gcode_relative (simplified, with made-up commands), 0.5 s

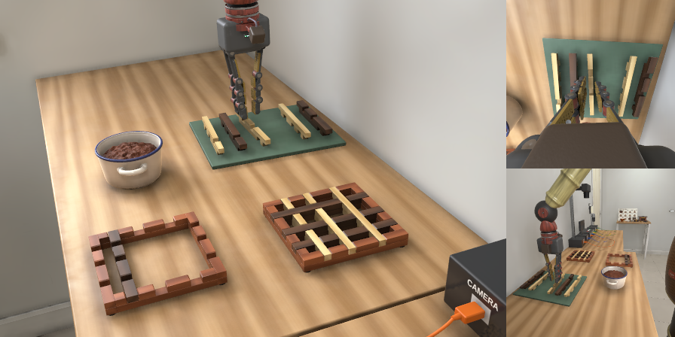R 736 8 63, 0 -1 -100, 98 -20 1, 19. Base. Camera 146 -952 524, 46 75 -47, 84 -55 -5

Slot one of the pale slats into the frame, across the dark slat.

G91 G1 X-0.5 Y-2.3 Z-8.6 A0.1 B0.2 C-0.2 S18.9
